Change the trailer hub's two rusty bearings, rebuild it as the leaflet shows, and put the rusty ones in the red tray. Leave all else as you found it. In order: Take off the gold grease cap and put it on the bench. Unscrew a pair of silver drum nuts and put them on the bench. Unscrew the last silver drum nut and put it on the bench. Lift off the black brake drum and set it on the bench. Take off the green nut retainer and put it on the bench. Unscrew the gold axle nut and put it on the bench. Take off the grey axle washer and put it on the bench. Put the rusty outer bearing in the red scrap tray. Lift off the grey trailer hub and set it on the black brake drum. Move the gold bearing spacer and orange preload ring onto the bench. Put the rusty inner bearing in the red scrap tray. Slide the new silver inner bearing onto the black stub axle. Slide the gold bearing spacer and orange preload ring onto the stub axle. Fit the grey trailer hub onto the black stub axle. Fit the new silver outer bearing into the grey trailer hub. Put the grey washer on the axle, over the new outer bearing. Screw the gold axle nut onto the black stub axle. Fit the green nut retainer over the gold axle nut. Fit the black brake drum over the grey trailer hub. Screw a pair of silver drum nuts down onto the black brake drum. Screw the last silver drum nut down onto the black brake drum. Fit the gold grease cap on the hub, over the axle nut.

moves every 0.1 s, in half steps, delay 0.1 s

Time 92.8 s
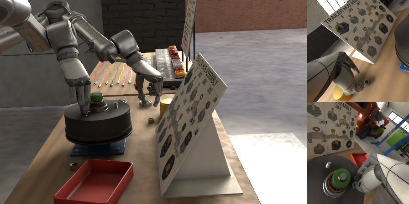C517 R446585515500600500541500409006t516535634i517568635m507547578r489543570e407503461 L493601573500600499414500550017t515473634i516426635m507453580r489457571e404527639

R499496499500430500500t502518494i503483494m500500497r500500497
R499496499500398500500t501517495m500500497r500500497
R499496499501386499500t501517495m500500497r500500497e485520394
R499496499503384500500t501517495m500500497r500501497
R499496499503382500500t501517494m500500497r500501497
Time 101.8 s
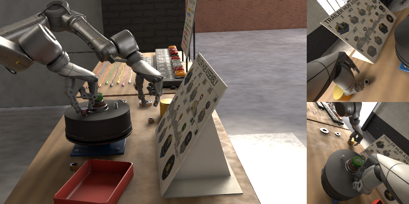C517 R446584515500600500587501549007t516534634i516568636m507547575r489544566e397514419 L493601573500600499414500550017t515473634i516426635m507453580r489457571e404527639

R497500500500600500500t500497500i500503499
R499498501499616499500e537460607
R499498501499620499500i500502499
R499498501496620499500t500499500e530462628
R497500500497620500500t500502501i499499501m500500505r500500505
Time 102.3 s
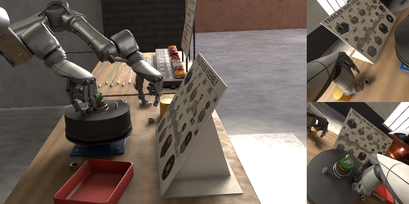C517 R446585515499600502593501463011t515532634i517572635m507547575r489544566e403507437 L493601573500600499414500550017t515473634i516426635m507453580r489457571e404527639

R499498499497620500500t501503501i500495501e519484620
R497498500497598500500
R497496500497556500500i500495500r500500501
R496496499497520500500t500504499i500496499
Rt501510497i502489496m500500498r500500498
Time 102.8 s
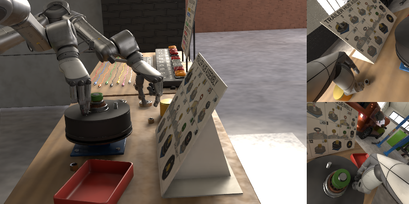C517 R446585515500600501541501409008t516534635i516569636m507547580r489544571e407503460 L494601573500600499414500550017t515473634i516426635m507453580r489457571e404527639

R497498497497480500500t501514495i502486495m500500496r500500497
R499496499500436500500t501514496r500500497
R499496499500400500500t501514496i502487496m500500497r500500497
R497496497501384499500t501515495i502485495m500500497r500500497e486520393
R497498497501382499500t501517494i503483494m500500497r500500497
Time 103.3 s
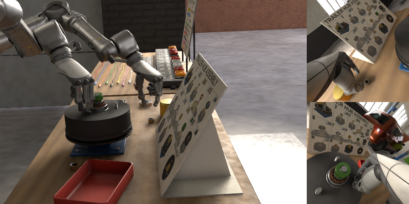C517 R446584515500600499578500438005t516536634i517566635m507547576r489544567e406504452 L493601573500600499414500550017t515473634i516426635m507453580r489457571e404527639

R497498497501382501500t501518494m500500497r500500497e474538379
R499500499501382501500t501517494m500500497r500501497
R499498499503380500500t501517494m500500497r500501497e465544392
R497496497504402498500t501517494m500500497r500501497
R499492499504446498500t501517494m500500497r500501498
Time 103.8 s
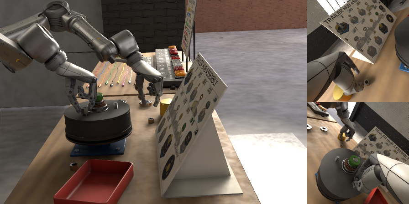C517 R446585515500600498593501536004t516537634i517566635m507547571r489545562e399512424 L494601572500600499414500550017t515473634i516426635m507453580r489457571e404527639

R499488501t501517494m500501497
R499482501t501517494r500502499
R497482500t501517494
Rt501517494
Rt501517494
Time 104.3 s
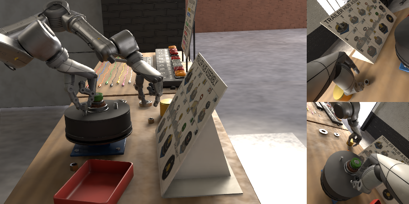C517 R446582515500600500587500549005t516537634i517566635m507548568r489547560e396513419 L493601573500600499414500550017t515473634i516426635m507453580r489457571e404527639

Rt501517494
Rt501517494
Rt501517494
Rt501517494
Rt501517494
Rt501517494 Lt500502501i500497501m500500501
Rt501517494 Lt497515502i500480499m499497509r500500505
Rt501517494 Lt494538499i502456492m497473534r498493525
Rt501517494 Lt492556487i505447484m496432540r497457548
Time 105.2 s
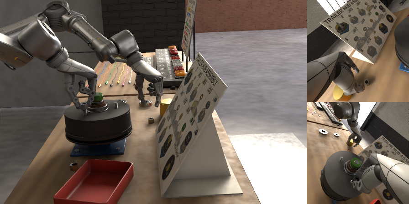C517 R446582515500600500587500549005t516537634i517566635m507548568r489547560e396512419 L493601573500600499414500550031t513481635i516415635m506452586r489457574e404527639

Rt501517494 Lt494550480i508454479m500417523r498417538
Rt501517494 Lt497531482m502429498r501415514
Rt501517494 Lt499513489i504486490m503465490
Rt501517494 Lm501486494r502480492
Rt501517494 Lm501496498r501488493
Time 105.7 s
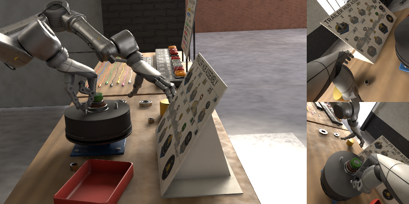C517 R446582515500600500587500549005t516537634i517566635m507548568r489547560e396512419 L493601573500600499414500550104t506539616i525359613m506360614r488366614e404527639

R499488499t501517494 Lr500492495
R499470499t501517494
R504458490500504500500t501517494
R518462470500512500500t501517494
R534480447500524500500t501517494e483494483
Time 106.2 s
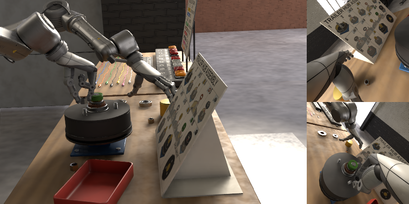C517 R447576514500600500588500547005t516537634i517566635m507548568r489547560e394510419 L493601573500600499414500550104t506539615i525357612m507357613r489357608e404527639

R550510424500534500500t501517494e488508478
R556540415500540500500t501517494 L499498499
R552568419500540500500t501517494
R539590435499536499500t501517494
R528604453499532499500t501517494
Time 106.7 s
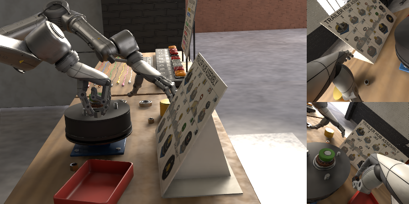C517 R459584495499600500598501518005t516537634i517566635m507548568r489547560e392514413 L494601572500600499414500550104t506539615i525357612m507357613r489357608e404527639

R518608470499526499500t501517494e534560505
R508602486500520500500t501517494e536558512
R500584497499512499500t501517494e531552511
R496562502500506497500t501517494e523544505
R496546502t501517494e516534504
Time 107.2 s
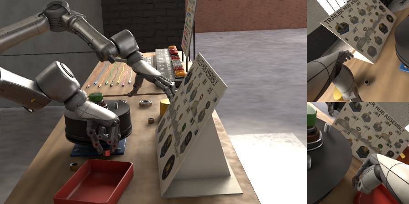C517 R463609490500600500600500500005t516537634i517566635m507548568r489547560e399528413 L494601572500600499414500550104t506539615i525357612m507357613r489357608e404527639

R496536502t501517494
R499524501t501510497i501491497
Rt500501500i500499500
R499500499t500499500i500501500
R497498500
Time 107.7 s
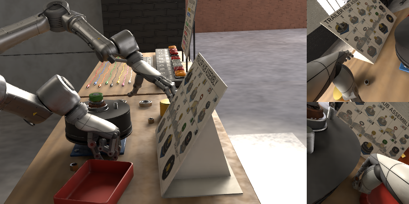C517 R463616490500600500600500500006t516536634i517568635m507548568r489547560e401534413 L494601573500600499414500550104t506539615i525357612m507357613r489357608e404527639

Rt500499500i500500499
Ri500501500
Rt499496500i500504500
Rt499493500i500506501m500499505r500498505
Rt499494500m500499506r500497507
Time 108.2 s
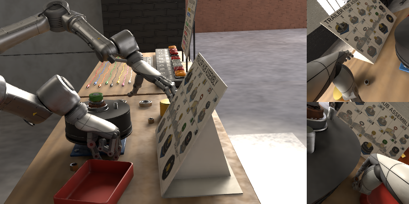C517 R463616490500600500600500500011t516533634i517571635m507548568r489547560e401534413 L494601573500600499414500550104t506539615i525357612m507357613r489357608e404527639

R499494499i499502500m500500508r500497507
R497478500m500500507r500499506
R497460500m500500502
R497442500m499500502r500500503
R497438500m499500502e487458505
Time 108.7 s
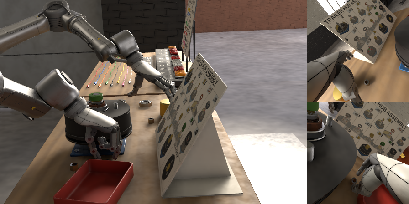C517 R463611490501600500600499500017t515528634i516574635m507547577r489544570e400531413 L494601572500600499414500550104t506539615i525357612m507357613r489357608e404527639

R497444500
R497460500m500500502
R497478500m500500502
hold
Rm500500501
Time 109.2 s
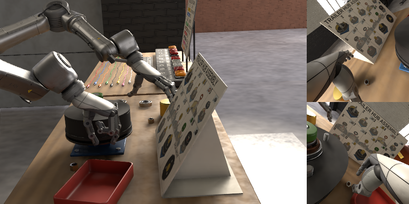C517 R463600490500600500600500500017t515528634i516575635m507547580r489544571e397524413 L493601573500600499414500550104t506539615i525357612m507357613r489357608e404527639

hold
Rt500499500i500501500
Rt499492501i500511500m500502505r500500501
Rt495471501i500534496m498515526r499501514
Rt493451493i504553486m497551541r497526542
Rt493447484i504553478m498581529r495574546
Rt495460480i508533483m502579506r497590524
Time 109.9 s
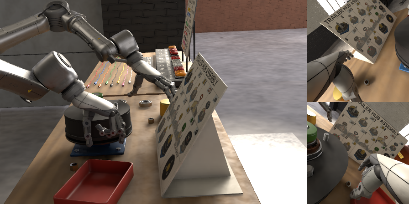C517 R463600490500600500600500500067t510501635i516607632m505562607r488546589e397524413 L493601572500600499414500550104t506539615i525357612m507357613r489357608e404527639

Rt498479485i506517488m503549491r501569499
Rm502520492r504530490
Rr503514492
Rt500501500i500497503m500499502r501503500 L497494500i500503502m500502502r500502502
R499498499500498500500t501505503i500492507m500494506r500496505 L493476499496496502500t500497502i500506505m500506505r500505505
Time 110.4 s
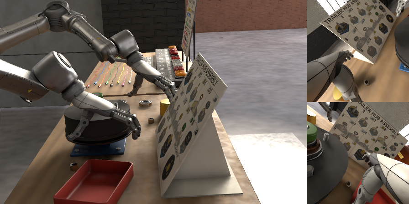C517 R463600490500600500600500500104t506461615i525642612m506642613r488638612e397524413 L493601572500600499414500550104t506539615i525357612m507357613r489357608e404527639

R497496500503498500500t501508507i500489510m500491509r500490509 L486454495489490503500t501493505i500509509m500509508r500508508
R489482509516500501500t501510509i500489509m500489509r500489509 L464440485472478506500t501491509i500511510m500511510r500510509e474478522
R481468520533502501500t501512508i500489509m500489509r500490508 L440440473456466511500t501488510i500511510m500511510r500511509
R472454526555504500500t500505504i500494504m500494504r500495504 L417452465449462515500t501492506i500507505m500510508r500511509
R470450529571506501500i500495504m500495504r500496503 L404470456448462517500i500506504m500505503r500504504
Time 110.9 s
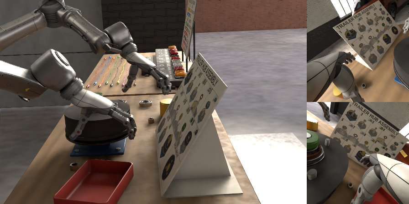C517 R461598493500599511600500500104t507472624i525629624m506630624r488628622e394524410 L487590569497598481407504537104t506530623i525370623m507369624r489368619e398523644

R471452528574506501500m500496502e449544435 L397488452449464515500i500504503m500504502r500504503
R475458526566504500500t500501500m500497502 L398496450451466514500
R478464523550502500500 L407498456458470512500
R481472520534502502500t500503500 L421496461465476511500t500499500
R489482514t500501501i500498501 L438492469476486508500t500497500
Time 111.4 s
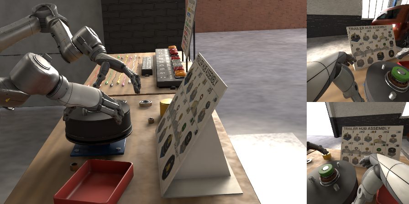C517 R455586502501579561600501496104t507476626i524624628m506624628r488624625e383534395 L463585556499582442400501504104t507524627i525376628m507376628r489375624e387531659

R494494506507500501500t499506503i500495502m500497501 L457492478487494505500t500498501i500502501
Rt500501500i500499500m500501500 L477494486t499493503i500505502m500502501
R499500499t500507502i500497501m500499500 Lt500499500i500500499m500499500
Rt499512503i500495501m500498500 Li500498499m500499500
Rt499516505i500492503m500495501
